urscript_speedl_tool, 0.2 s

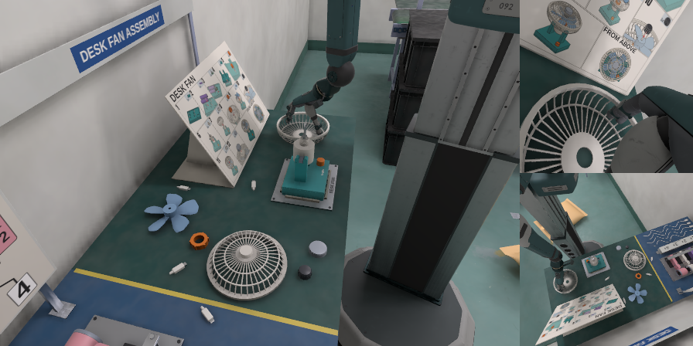R 122 570 947, 2 100 2, -71 0 71, 96, tips 15 -18 120, 21 107 124, 4 111 123. Base. Camera 608, -2 63 78, 100 4 0

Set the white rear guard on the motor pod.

speedl(in_tool([0.000, -0.001, 0.045, 0.00, 0.00, 0.00]), a=5)
rq_move(0)
set_thumb([0.000, 0.000, 0.000])
set_index([0.000, 0.000, 0.000])
set_middle([0.000, 0.000, 0.000])
set_base([0.000, 0.000, 0.00])
